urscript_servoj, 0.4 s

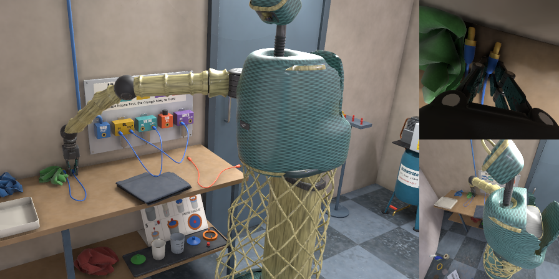R joints 90 29 -32 49 43 -49 35, 731 -815 819, 0 -2 -100, -100 8 0, 16. Torso joints 824. Base. Camera 1120 1188 1774, -50 -79 -36, -85 52 3
servoj([1.5667, 0.5003, -0.5589, 0.8544, 0.7531, -0.8591, 0.6137])
rq_move(218)
set_torso([0.824])
set_base([0.000, 0.000, 0.0000])

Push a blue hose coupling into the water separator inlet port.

servoj([1.6607, 0.4635, -0.5736, 0.9952, 0.7445, -0.8102, 0.5829])
rq_move(255)
set_base([0.000, 0.000, 0.0001])
